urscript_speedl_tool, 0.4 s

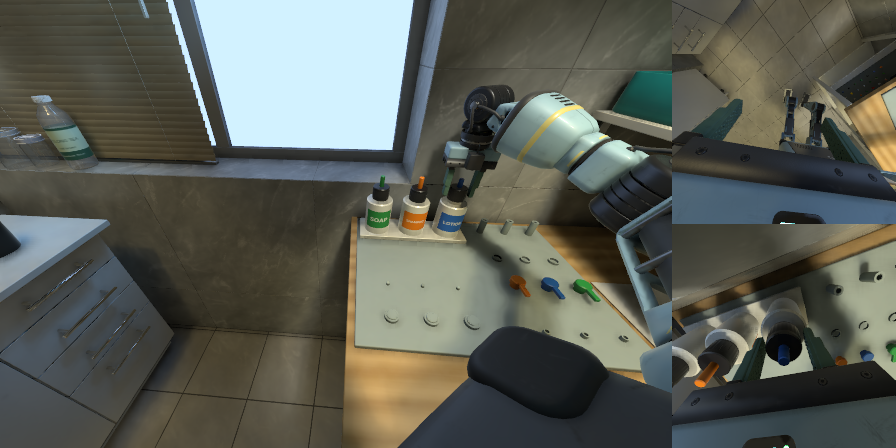R 322 301 554, 0 100 0, 98 0 -18, 52. L -321 107 -25, 0 100 0, 84 0 54, 110. Base. Head -33 36. Camera 458, 0 59 80, 100 0 0

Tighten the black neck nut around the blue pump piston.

speedl(in_tool([0.000, 0.000, 0.000, 0.00, 0.00, -1.05]), a=5) # right
rq_move(152) # right
speedl(in_tool([0.000, 0.000, 0.000, 0.00, 0.00, 0.00]), a=5) # left
rq_move(0) # left
set_base([0.000, 0.000, 0.000])
set_head([0.00, 0.00])
